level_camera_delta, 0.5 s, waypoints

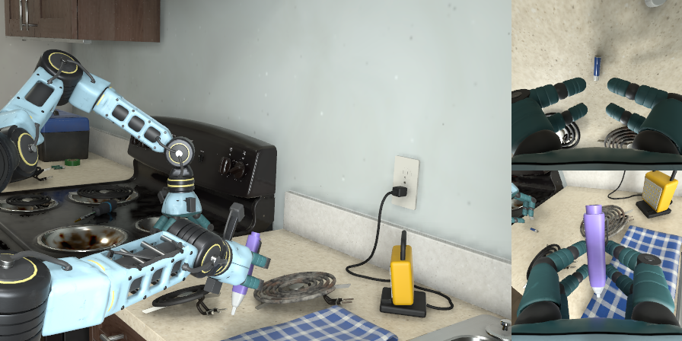R -3 380 1062, 34 43 84, 90 11 -43, 16, tips 19 -17 130, 19 16 130, -19 17 131, -19 -16 131. L -147 461 1399, 6 100 -8, 79 1 62, 22, tips 19 19 109, 19 -19 109, -19 -19 109, -19 19 110. Camera 514, 1 19 98, 100 -4 0

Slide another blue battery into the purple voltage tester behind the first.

R501500500499500500485t500526488i501459470m501457468r501542469 L480530534511506507499t500500500i500500500m500500500r500500500
